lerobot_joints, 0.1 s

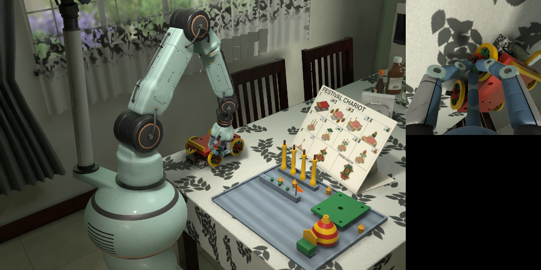R joints 12 29 125 41 23 -126, 383 -30 83, 6 22 -97, 25 94 23, 8, tips 0 -12 146, 11 6 146, -10 6 146. Torso joints 286. Base. Camera -853 -871 961, 71 53 -47, 57 -82 -6
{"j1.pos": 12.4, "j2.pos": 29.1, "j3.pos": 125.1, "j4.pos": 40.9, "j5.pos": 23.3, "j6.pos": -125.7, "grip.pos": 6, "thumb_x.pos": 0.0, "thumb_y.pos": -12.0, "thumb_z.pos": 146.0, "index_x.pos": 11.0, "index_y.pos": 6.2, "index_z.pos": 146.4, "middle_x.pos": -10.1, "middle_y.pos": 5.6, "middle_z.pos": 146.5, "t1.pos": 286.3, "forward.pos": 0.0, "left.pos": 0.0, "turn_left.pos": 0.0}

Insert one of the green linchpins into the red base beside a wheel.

{"j1.pos": 12.3, "j2.pos": 29.9, "j3.pos": 124.7, "j4.pos": 41.8, "j5.pos": 22.8, "j6.pos": -126.5, "grip.pos": 0, "thumb_x.pos": 0.0, "thumb_y.pos": -8.9, "thumb_z.pos": 144.4, "index_x.pos": 5.3, "index_y.pos": 3.0, "index_z.pos": 144.0, "middle_x.pos": -5.0, "middle_y.pos": 3.7, "middle_z.pos": 144.8, "t1.pos": 286.3, "forward.pos": 0.0, "left.pos": 0.0, "turn_left.pos": 0.0}
